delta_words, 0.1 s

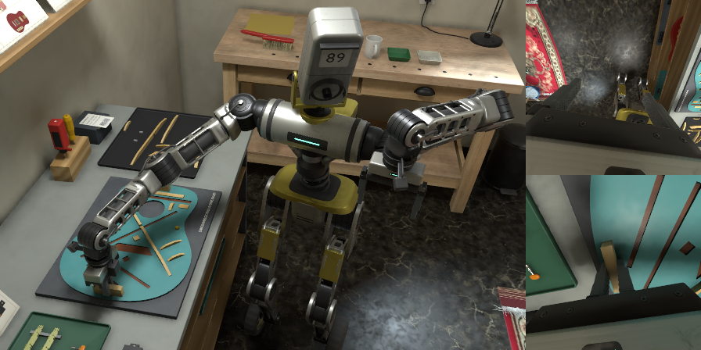R -403 1141 872, 0 100 0, 17 0 98, 15. L 300 756 822, 0 100 0, -92 0 39, 110. Base. Camera 1181, 2 64 77, 100 -3 0

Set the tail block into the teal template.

R down 1 open 15 L right 0 B500500500
